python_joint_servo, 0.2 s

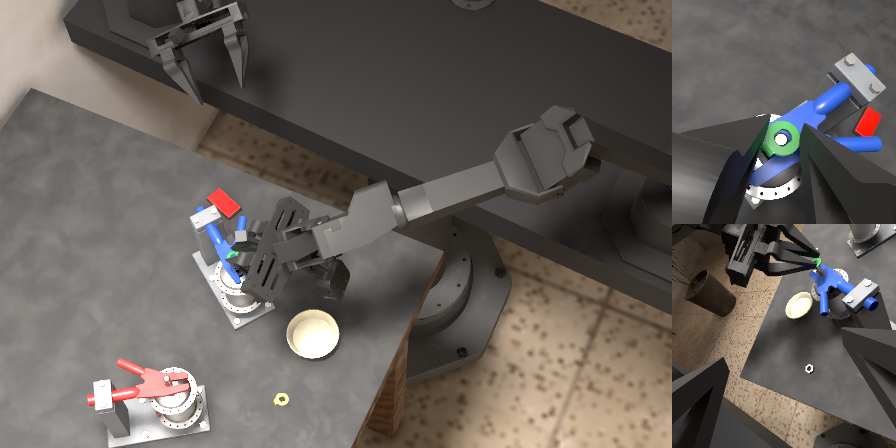R joints 51 -28 138 2 11 -156, 290 -179 269, 53 68 -51, 57 -73 -37, 66. L joints 45 44 56 35 48 128, 469 -56 163, 11 -70 -71, -99 -16 1, 19. Camera 1007 455 1591, -40 -25 -88, -48 88 -3
right.servo_j([0.899, -0.486, 2.400, 0.029, 0.187, -2.726])
right.gripper.move(0.066)
left.servo_j([0.781, 0.760, 0.975, 0.606, 0.832, 2.230])
left.gripper.move(0.019)

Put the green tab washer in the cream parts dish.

right.servo_j([0.899, -0.486, 2.400, 0.026, 0.187, -2.724])
left.servo_j([0.771, 0.715, 1.000, 0.599, 0.828, 2.236])
left.gripper.move(0.014)
